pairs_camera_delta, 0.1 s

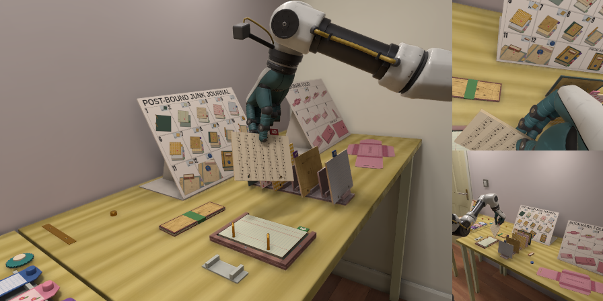R 72 -29 632, 0 99 -11, -39 10 92, 0, tips 15 41 124, 24 52 126, 6 54 125, -10 42 56, -22 42 51. Base. Camera 1092, -5 -97 -25

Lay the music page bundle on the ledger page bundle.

position x=+3 y=+7 z=-6 rotation rx=-5.9 ry=+8.2 rz=+1.5 thumb thumb_x=+7 thumb_y=+43 thumb_z=-27 index index_x=-7 index_y=-23 index_z=-13 middle middle_x=-2 middle_y=-20 middle_z=-13 ring ring_x=+0 ring_y=+0 ring_z=+0 little little_x=+1 little_y=-1 little_z=+1 | base forward=+0 left=+0 turn_left=+0.0
